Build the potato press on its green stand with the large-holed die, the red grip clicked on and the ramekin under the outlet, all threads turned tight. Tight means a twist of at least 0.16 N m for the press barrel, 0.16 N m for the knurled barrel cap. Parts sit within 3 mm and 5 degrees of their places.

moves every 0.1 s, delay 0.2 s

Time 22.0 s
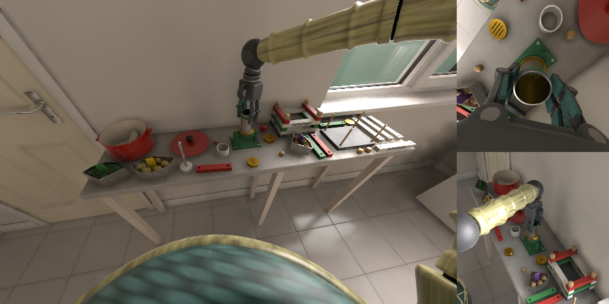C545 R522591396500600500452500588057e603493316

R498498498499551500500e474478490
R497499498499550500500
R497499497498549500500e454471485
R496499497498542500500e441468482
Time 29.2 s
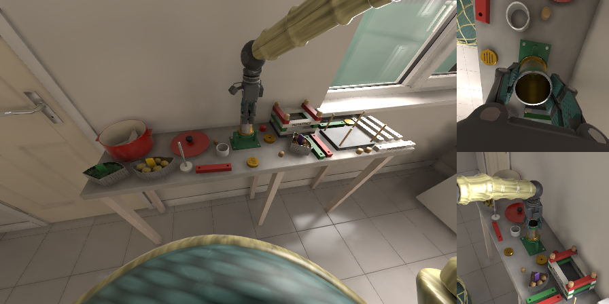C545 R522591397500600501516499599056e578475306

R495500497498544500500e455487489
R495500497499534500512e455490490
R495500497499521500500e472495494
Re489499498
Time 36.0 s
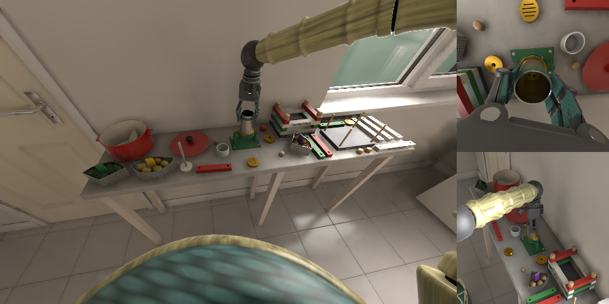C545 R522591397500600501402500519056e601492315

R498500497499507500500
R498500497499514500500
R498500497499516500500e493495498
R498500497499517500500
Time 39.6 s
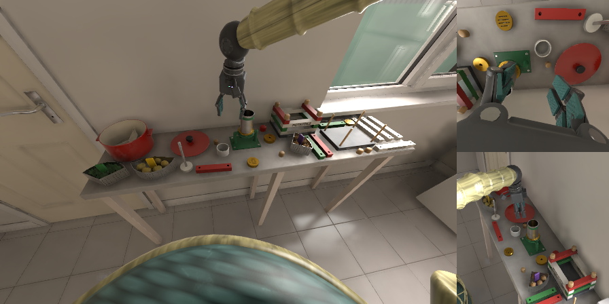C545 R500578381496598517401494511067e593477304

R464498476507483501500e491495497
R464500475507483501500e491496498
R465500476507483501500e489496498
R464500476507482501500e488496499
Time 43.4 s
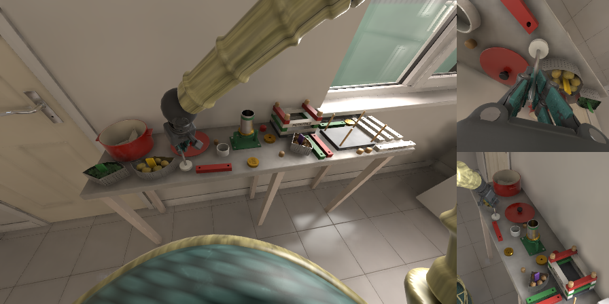C545 R458594354472589535421500438009e569473305

R529458519500503500500e543502491
R532462521500503500500e541503491
R536466523500504500500e539505491
R538468525500504500500e537506491
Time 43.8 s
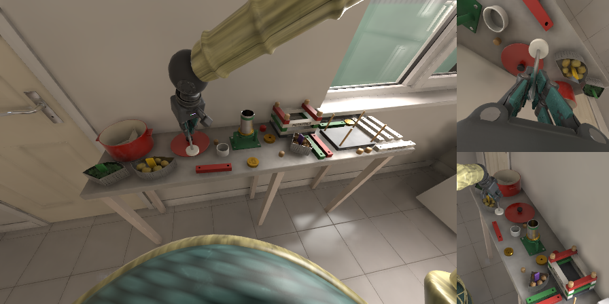C545 R469576362474589536419500442009e587474301

R539471525500503500500e535507492
R539473526500503500500e533507492
R540476526500504500500e530508492
R542477527501504499500e528509492
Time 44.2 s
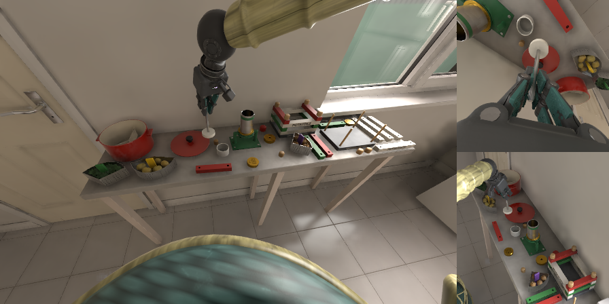C545 R486563373475589537416499446009e603477298

R543479527501503499500
R542481527500503500500
R541485527500503500500
R539490526500503500500e520511498
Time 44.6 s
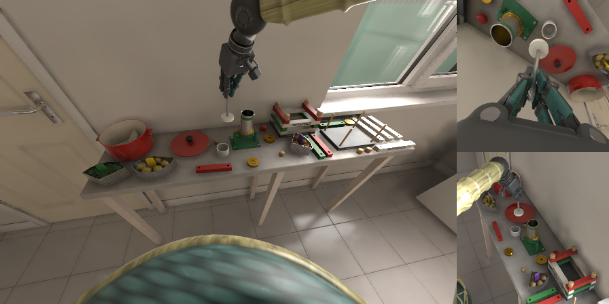C545 R505554386477589539413500450009e615481295

R534496522500503500500e517511500
R527503518e512509500
R516507511501502499500e507506501
R507509505e503503501
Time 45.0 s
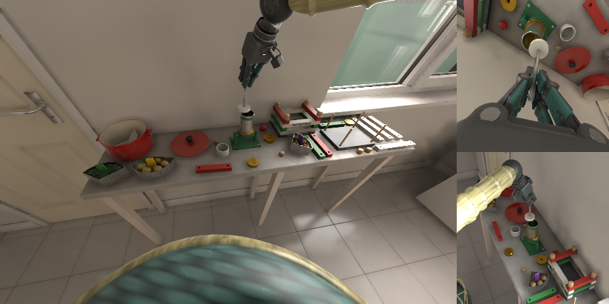C545 R519552396478589539412499453009e623486294

R502506501
R500502500
hold
hold
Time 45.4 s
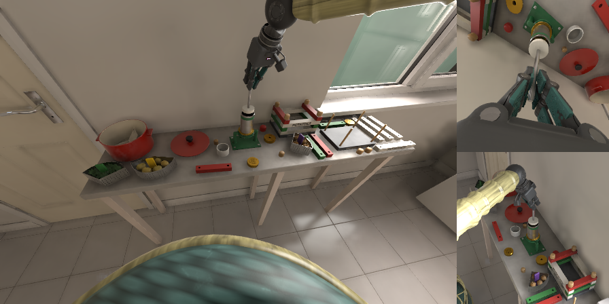C545 R522555397480589540411500454009e624487295

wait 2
R500500499
R500502499
R499504499
R499504499
R500504499
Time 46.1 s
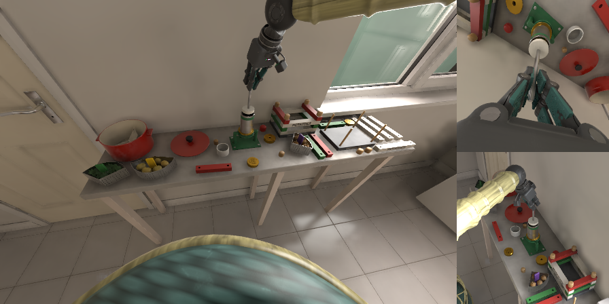C545 R522556397480589540411500454009e624487295

R500504499
R500504500
R499504500
R499503500
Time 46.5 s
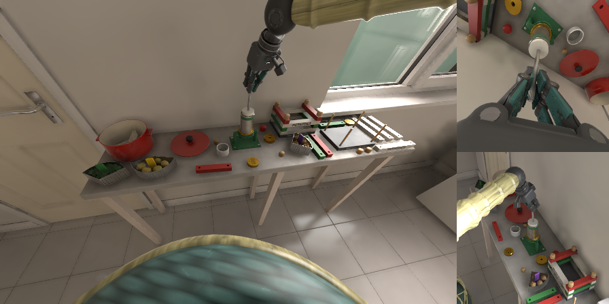C545 R522558397480589540411500454009e624487295

hold
hold
R500511500
R500523500e502506506
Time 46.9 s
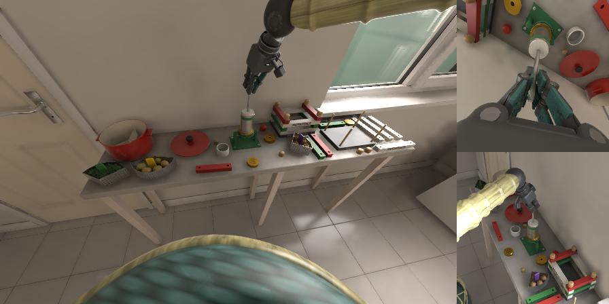C545 R522559397480589540411500454009e624487295

R499529500500500501500e502508508
R499529500e500507508
R499525500e499505507
R499520500e499504506
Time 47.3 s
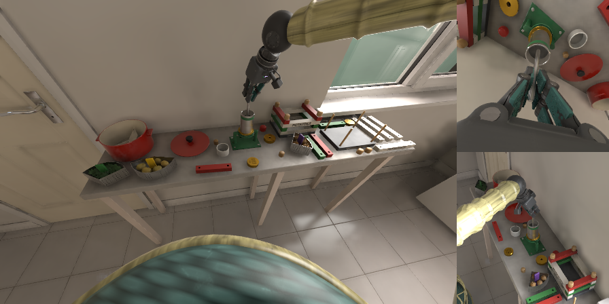C545 R521570397479589540411500454009e624490298

R499515500500501500500e499503504
R500509499
R500504499
hold
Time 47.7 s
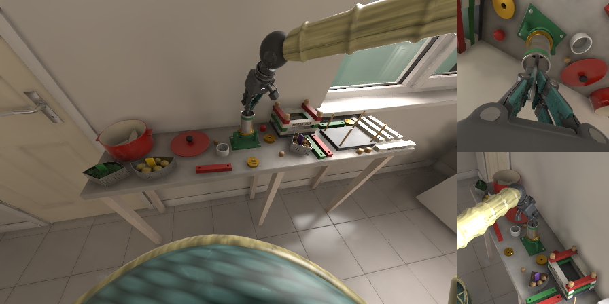C545 R521577397479589540411500455009e623491300

hold
R499500500500500500525
hold
hold
hold
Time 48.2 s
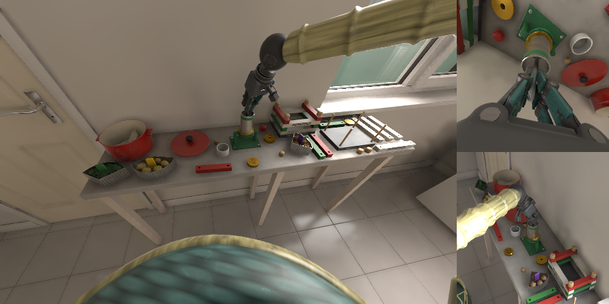C545 R521578397479589540411499455015e623491301

hold
hold
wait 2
R503495493499503500500
R507491485498507501500
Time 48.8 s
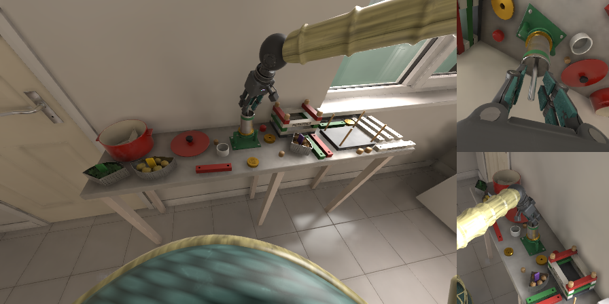C545 R521578397479589540411499455034e623491301

R509490478496512501500
R510493476495516501500
R512497477494517502500e500486482
R515500478493517502500e503491484
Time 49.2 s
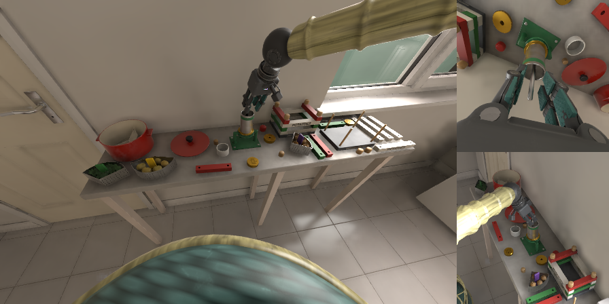C545 R525574389484591539404496471034e623485293

R520504483493518502500e502492487
R521509489494518502540e501494490
R521513496494518501540e500497496
R521517501493518501540
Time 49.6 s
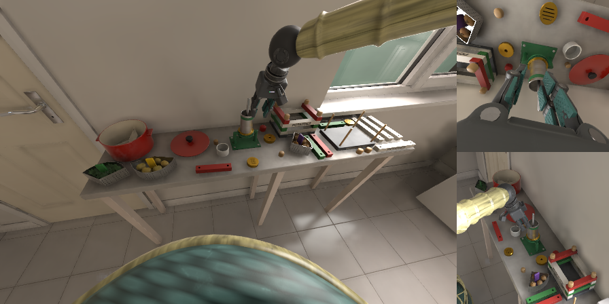C545 R534576381491594534400491498037e624481287

R519518506494518502525
R517519509494518502500
R515519511494518502500
R514520512494518501500e493506515
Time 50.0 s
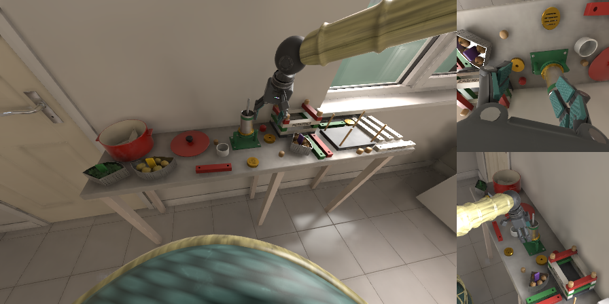C545 R543584383497596526404489527082e623481289

R514520512494518501500e493507516
R513520513494517502500
R511521514494517502500
R509521514495518502500
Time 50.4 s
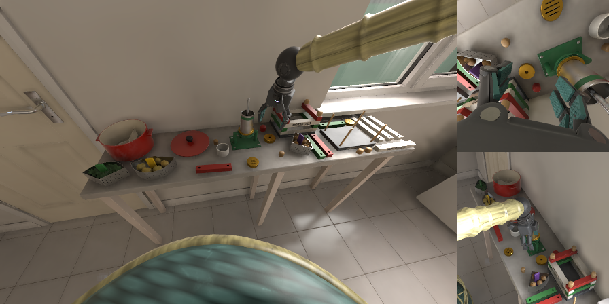C545 R549593389500598518416491553082e619484296

R509522513495518502500e491510519
R508521513494518502500e492512520
R507522513494517501500e491512520
R504521512495516501500e492512518
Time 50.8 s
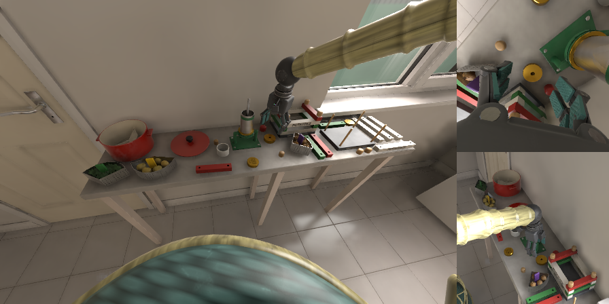C545 R553602395501600508434494575082e615489304

R502518509496514501500
R501514507497511501500
R500510505498508501500
R499507503498505501500
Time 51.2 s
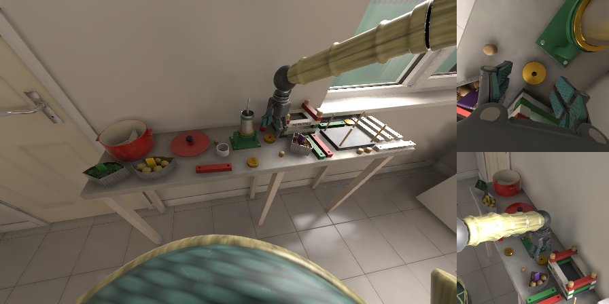C545 R554611399500600501451499587082e612493311

R500504501
hold
R500499500
hold
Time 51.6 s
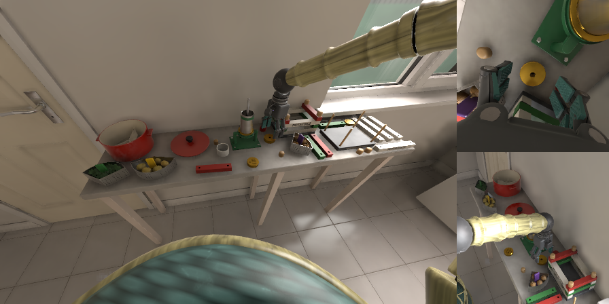C545 R554613400499600499455500590082e611495313

hold
hold
R499509500500500500494
R499518499
R499521500e499508508
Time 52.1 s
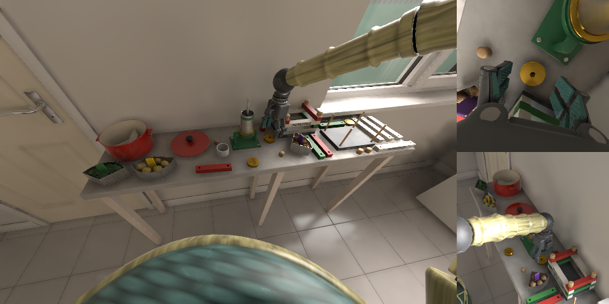C545 R554613400499600500455500589082e611495313

R499518500e500508507
R500514499e500506505
R500509500e500504503
R499504500e500502502
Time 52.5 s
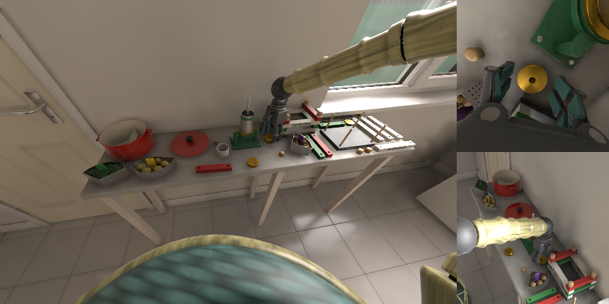C545 R554622400500600499455500589076e610498316

hold
hold
R500500500500500500472
hold
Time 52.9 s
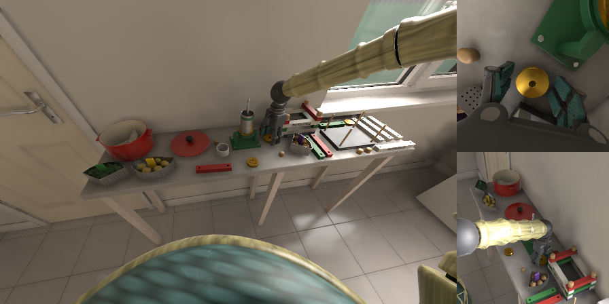C545 R554623400499600500455500589076e610499317

hold
hold
hold
hold
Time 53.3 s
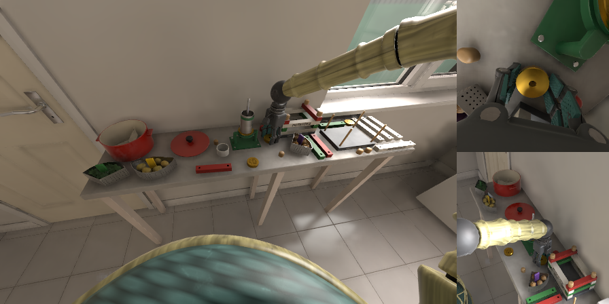C545 R554623400499600500455500589056e610499317

R499489500500497500500
R499477500500492500500
R499466499501487500500e510492487
R500461499501484500500e512493486
R498459500500482500500e510494487
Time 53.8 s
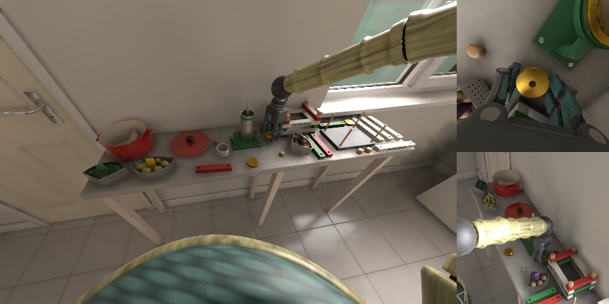C545 R554615400499600500445500584056e613497313

R496458500500482500500e508494489
R495459499500482500500e506494490
R494460499500481500500e505494491
R493460499500481500500e503495493
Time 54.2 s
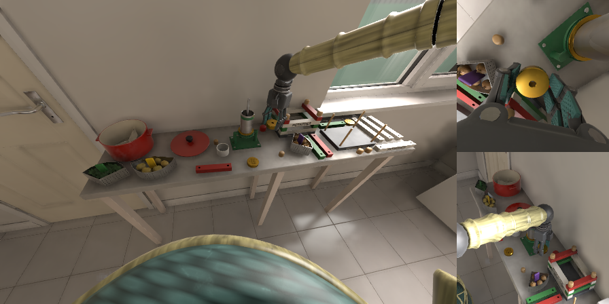C545 R552597400499600500425499566056e617493308

R491459499500482500500e502495494
R488460498500482500500e499495495
R486461498500482500500e496494497
R483463498500482500500e494495499
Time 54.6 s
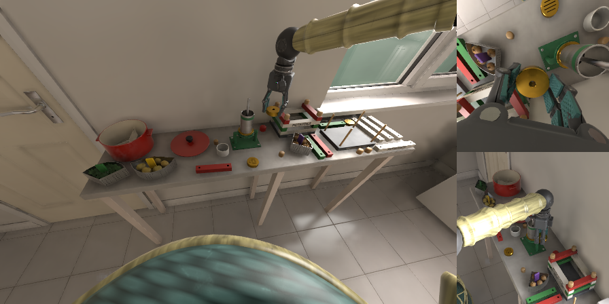C545 R548579399499600500409499542056e618491305

R479465498500481500500e492495501
R475468498500481500500e489495503
R471472497500482500500e487496505
R468480496500483500500e486498507
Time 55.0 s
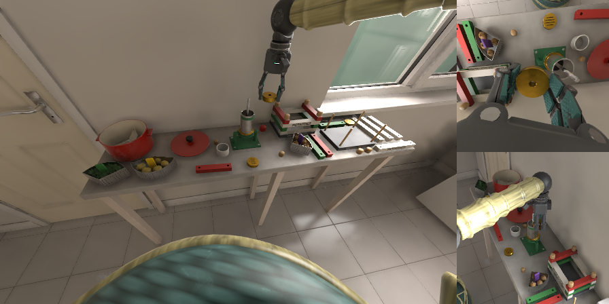C545 R539564398499600500401499514056e614489305

R467489496500484500500e485499509
R472498497500486500500e487502510
R478506498501489500500
R487510499501492500500
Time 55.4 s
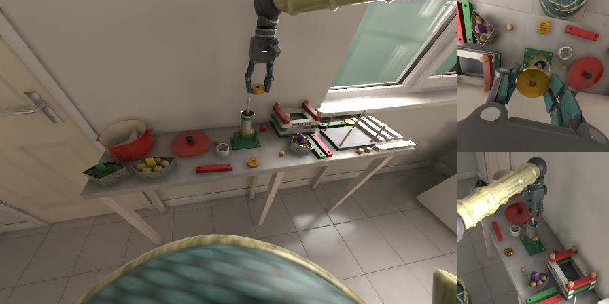C545 R526559397500600500401500489056e608488309

R494508499500494501500
R498504499
hold
hold
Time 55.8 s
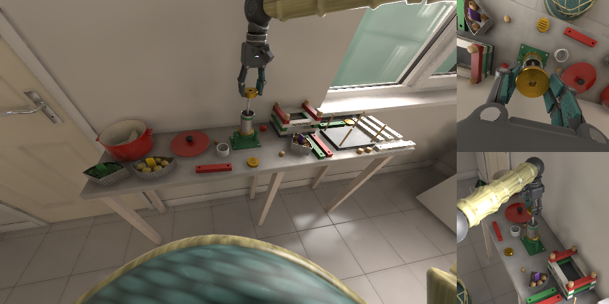C545 R522562396499600500402499480056e607490310

hold
hold
R499501500
R499502500
R499503500
